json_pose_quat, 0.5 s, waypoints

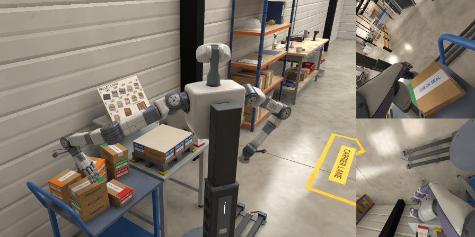R 270 -370 100, 94 -29 -17, -16 5 -99, 15, tips 15 32 124, 24 62 125, 7 62 125, -10 40 66, -21 39 60. L 133 715 238, 8 -10 -99, 87 50 2, 96, tips 15 28 114, 21 -121 114, 4 -122 116, -12 -122 112, -28 -116 94. Base. Camera -1309 625 1202, 87 -27 -41, -30 -95 -1
{"right": {"position": [0.270, -0.370, 0.100], "rotation": [0.380, -0.454, 0.616, -0.519], "gripper": 0.015, "thumb": [0.015, 0.032, 0.124], "index": [0.024, 0.062, 0.125], "middle": [0.007, 0.062, 0.125], "ring": [-0.010, 0.040, 0.066], "little": [-0.021, 0.039, 0.060]}, "left": {"position": [0.133, 0.715, 0.238], "rotation": [0.059, 0.501, 0.863, -0.021], "gripper": 0.096, "thumb": [0.015, 0.028, 0.114], "index": [0.021, -0.121, 0.114], "middle": [0.004, -0.122, 0.116], "ring": [-0.012, -0.122, 0.112], "little": [-0.028, -0.116, 0.094]}, "base": [0.000, 0.000, 0.000]}

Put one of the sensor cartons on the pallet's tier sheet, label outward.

{"right": {"position": [0.269, -0.370, 0.100], "thumb": [0.015, 0.031, 0.125]}, "left": {"position": [0.134, 0.713, 0.216], "rotation": [0.058, 0.506, 0.860, -0.021], "thumb": [0.015, 0.028, 0.113], "little": [-0.029, -0.118, 0.091]}}
